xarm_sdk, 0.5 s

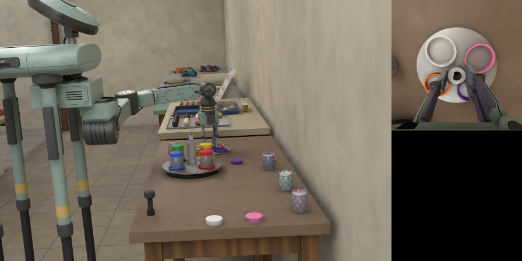R 607 480 34, 0 0 -100, 95 31 0, 37. Base. Camera 599 -1694 539, -2 98 -20, 100 1 -5
arm.set_servo_cartesian([606.5, 479.9, 34.4, 180.0, 0.1, 108.3])
arm.set_gripper_position(260)
base.move(0.0, 0.0, 0.0)

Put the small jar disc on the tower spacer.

arm.set_servo_cartesian([596.5, 436.9, 95.5, 180.0, 0.0, 117.2])
arm.set_gripper_position(2)
